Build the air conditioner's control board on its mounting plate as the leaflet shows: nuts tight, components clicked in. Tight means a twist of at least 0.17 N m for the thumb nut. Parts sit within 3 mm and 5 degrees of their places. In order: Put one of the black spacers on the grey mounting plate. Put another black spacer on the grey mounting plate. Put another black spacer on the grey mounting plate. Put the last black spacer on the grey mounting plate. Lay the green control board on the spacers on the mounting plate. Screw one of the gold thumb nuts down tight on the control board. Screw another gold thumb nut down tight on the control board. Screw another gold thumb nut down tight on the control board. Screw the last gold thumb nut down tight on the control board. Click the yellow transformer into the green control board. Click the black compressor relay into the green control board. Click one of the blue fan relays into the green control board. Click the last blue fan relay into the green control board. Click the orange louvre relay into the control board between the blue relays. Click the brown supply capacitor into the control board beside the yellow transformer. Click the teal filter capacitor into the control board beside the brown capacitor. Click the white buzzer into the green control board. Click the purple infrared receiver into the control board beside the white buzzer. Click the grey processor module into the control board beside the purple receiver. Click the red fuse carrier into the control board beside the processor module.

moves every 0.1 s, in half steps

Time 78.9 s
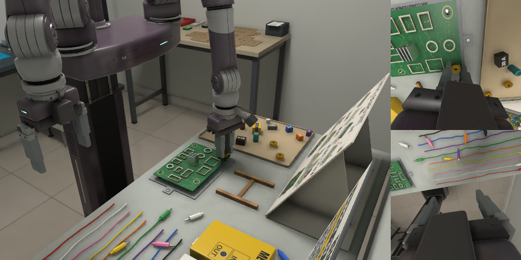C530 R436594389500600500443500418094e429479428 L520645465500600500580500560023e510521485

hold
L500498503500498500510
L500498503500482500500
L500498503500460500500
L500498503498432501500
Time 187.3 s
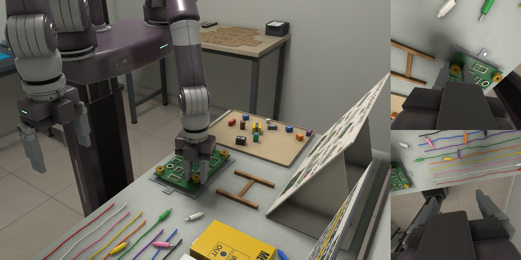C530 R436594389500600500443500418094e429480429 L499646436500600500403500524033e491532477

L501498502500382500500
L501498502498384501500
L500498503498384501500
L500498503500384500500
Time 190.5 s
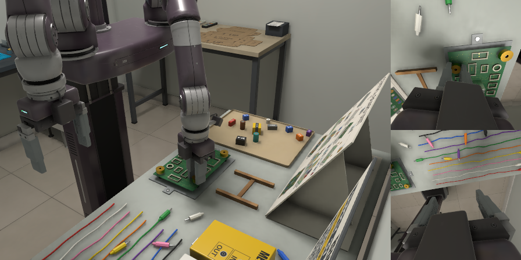C530 R436594389500600500443500418094e429480429 L499646436500600500441500581022e491532477

L498498501498520501500
hold
hold
L498498501500520500500
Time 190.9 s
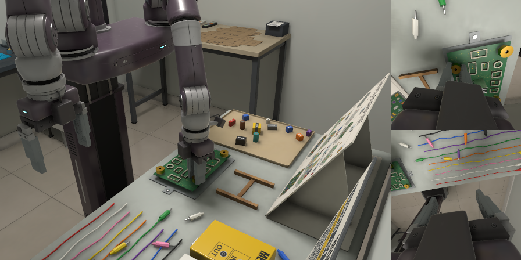C530 R436594389500600500443500418094e429480429 L500646436500600500447500585022e491532477

L498498501499538498500
L498498501499546498500
L498498501500546500500
L498498501500530500500
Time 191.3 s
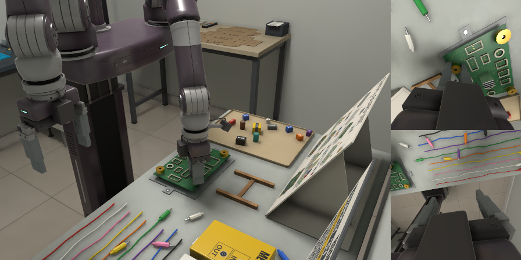C530 R436594389500600500443500418094e429480429 L499646436500600500475500597022e491532477

L498498501498512501500
hold
hold
L498498501500502500516
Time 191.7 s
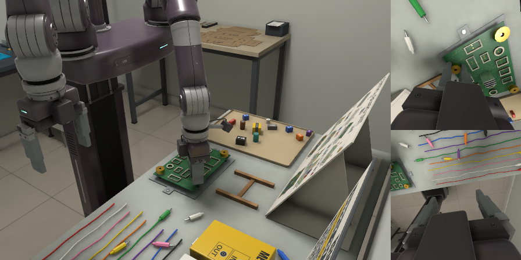C530 R436594389500600500443500418094e429480429 L499646436500600500477500597023e491532477

hold
hold
hold
L501494504498498501500
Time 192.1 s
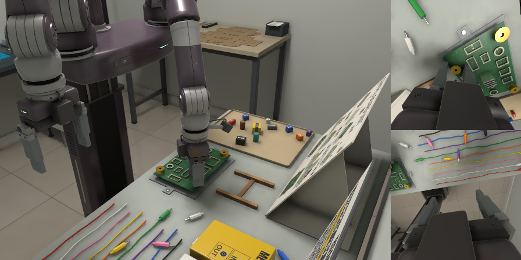C530 R436594389500600500443500418094e429480429 L499646436500600500478500598038e491532476

L501472504500490500500
L504448509500482500500
L521438534500470500500
Re499504498 L545444564500460500500e533424526
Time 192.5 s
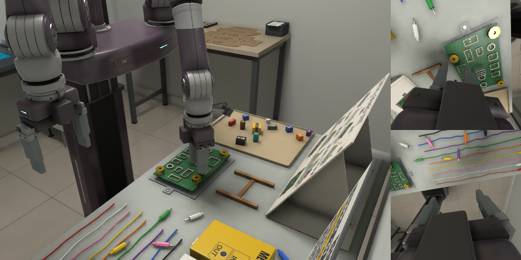C530 R436594389500600500443501418094e429480429 L503636440500600500462500592038e492523479

L564468587500456500500
L573490600500456500500
L575504606502456499500
L575506606503456500500
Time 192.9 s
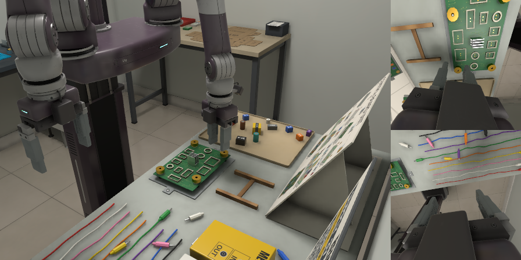C530 R436594389500600500443500418094e429480429 L518634460500600499434500575038e504513487

L575506606503456500500
L576506608502456499500
L576506608502456499500
L575506606502456499500
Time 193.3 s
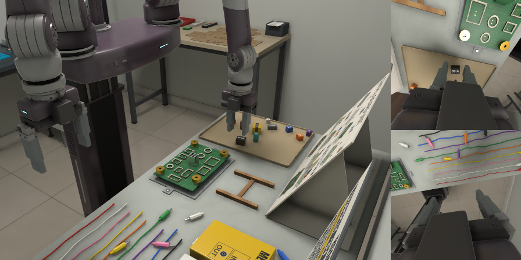C530 R436594389500600500443500418094e429480429 L532635479499600499416500554038e518511498

L576508608502454499500
L576512603502456499500
L562518588502462499500
L547524567502472499500
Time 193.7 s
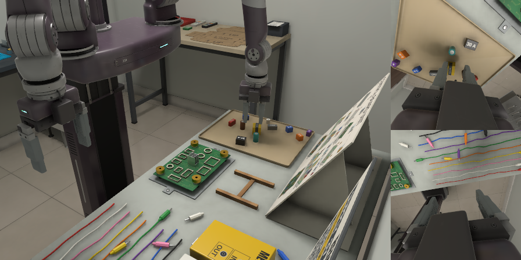C530 R436594390500600500443500418094e429480429 L548638501499600499403499523038e531513512

L532524546502484499500
L518518529
L508510514
L502502506
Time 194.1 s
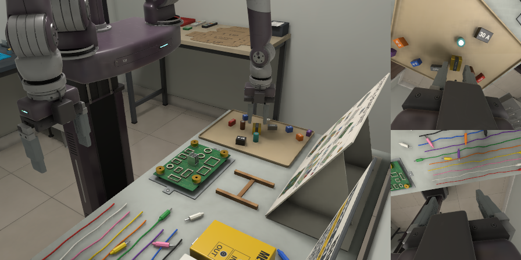C530 R436594389500600500443500418094e429480429 L551641506499600500402500519038e535517516

hold
hold
hold
L500516503
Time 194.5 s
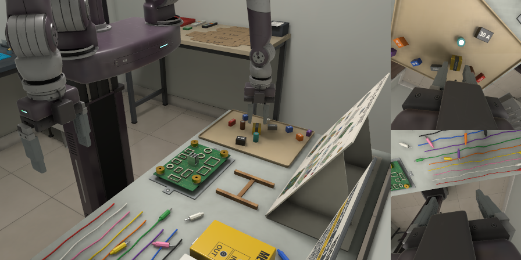C530 R436594389500600500443500418094e429480429 L552642506500600500402500519038e535517516

L500530503
L500532503
L500526503499500498500
L500514500
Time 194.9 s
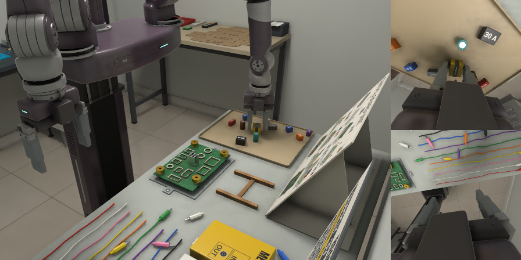C530 R436594389500600500443500418094e429480429 L552648506500600500402500519038e537523515

L498502501
hold
hold
L500500503500500500462
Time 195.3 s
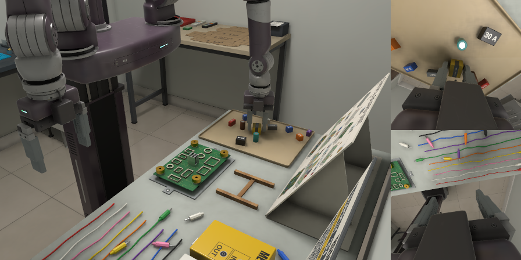C530 R436594389500600500443500418094e429480429 L551648506500600500402500519038e537523515

hold
hold
hold
L498494501
L498474501
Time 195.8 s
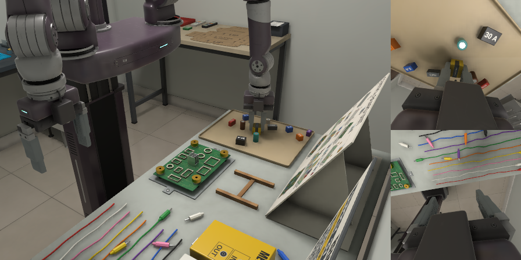C530 R436594389500600500443500418094e429480429 L551648506500600500402500519027e537523515

L496450498
L478434476500504500500
L458432451500512500500
L438452426500518500500
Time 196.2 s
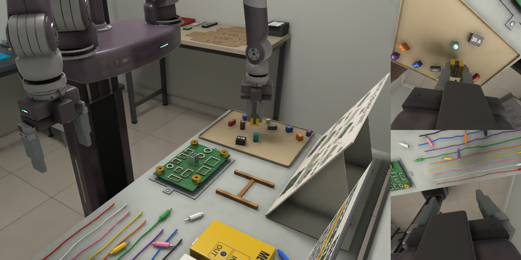C530 R436594390500600500443500418094e429480429 L547636501501600500403501523027e530511512

L426478413500522503500
L421490406500526503500
L420492405498526501500
L420492405498526501500
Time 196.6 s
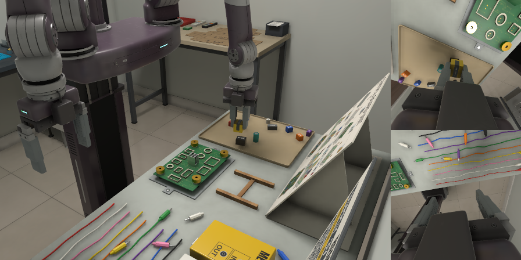C530 R436594389500600500443500418094e429480429 L533633484500600501407500537027e517509499

L419492406498526501500
L420494407498526501500
L425502411498524501500
L445526436498516501500
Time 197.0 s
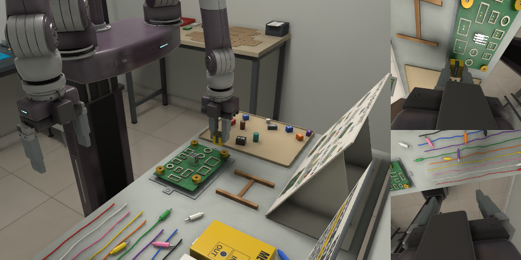C530 R436594389500600500443500418094e429480429 L515632462501600501417500555027e503511488

L467548464
L486546488
L496530498
L498514501
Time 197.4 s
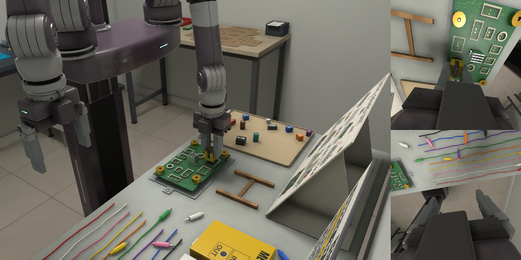C530 R436594389500600500443500418094e429480429 L511641457500600501418500557027e501519484

hold
hold
hold
hold
hold
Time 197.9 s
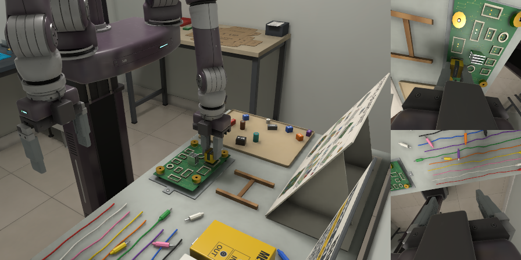C530 R436594389500600500443500418094e429480429 L511641457500600500418500558027e501520484

hold
L501504504500502500500
L501510504
L502514503
L501512502
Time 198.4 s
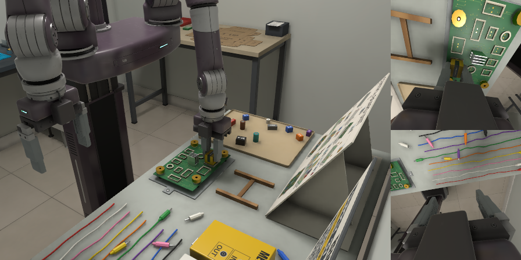C530 R436594389500600500443500418094e429480429 L511643457500600500419500558027e501522483

L500506503
hold
hold
L500510503
L500516503
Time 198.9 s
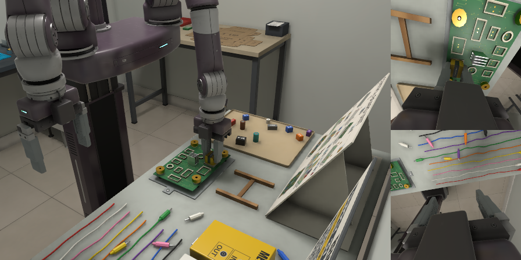C530 R436594389500600500443500418094e429480429 L511644457500600500419500558027e501522483

L500516503
hold
hold
hold
L500506503
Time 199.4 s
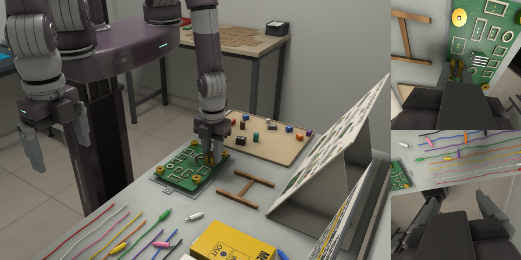C530 R435594390500600500443500418094e429480429 L511644458500600500419500558027e502523483

L500498503
L500496503
hold
hold
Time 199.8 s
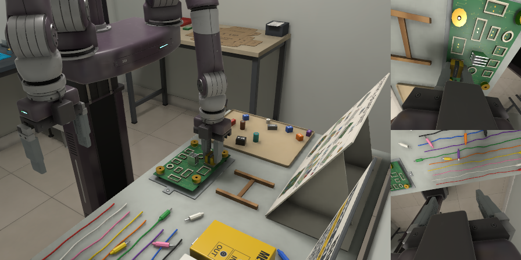C530 R436594389500600500443500418094e429480429 L511644458500600500419500558027e501522483

hold
L500496503500500500513
hold
hold
